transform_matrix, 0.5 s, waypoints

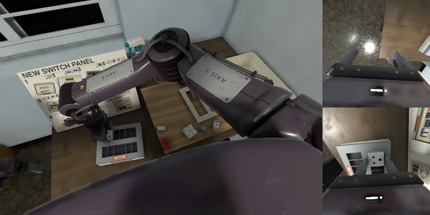R 406 127 70, 0 0 -100, 98 -19 0, 51. L 332 422 126, 0 0 -100, 0 -100 0, 110. Base. Head -20 60. Camera 118 -19 697, 47 -17 -87, -34 -94 0
right matrix: 0.186 0.983 -0.004 0.406 0.983 -0.186 0.000 0.127 0.000 -0.004 -1.000 0.070; gripper: 0.051
left matrix: 1.000 0.000 -0.002 0.332 0.000 -1.000 -0.002 0.422 -0.002 0.002 -1.000 0.126; gripper: 0.110
base: 0.000 0.000 0.000
head: -0.348 1.049

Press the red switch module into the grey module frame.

right matrix: 0.062 0.998 0.001 0.362 0.998 -0.062 0.000 0.045 0.000 0.001 -1.000 0.110; gripper: 0.057
left matrix: 1.000 0.000 -0.002 0.332 0.000 -1.000 -0.001 0.421 -0.002 0.001 -1.000 0.127
